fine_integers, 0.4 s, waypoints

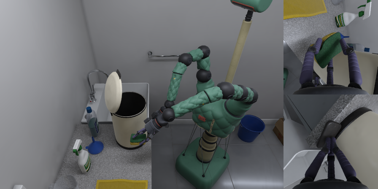R 566 -267 942, 61 -25 -75, 67 66 33, 2. L 803 -127 1153, 66 -39 -64, 55 -32 77, 55. Camera 1254 438 2114, -50 -57 -65, -73 68 -4
56588,-26709,94232,10604,21798,647,182,80305,-12710,115289,20163,11576,5436,5500

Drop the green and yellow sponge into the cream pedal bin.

56278,-26596,93069,10655,21972,620,36,74896,-13666,125736,20688,11259,4969,5394
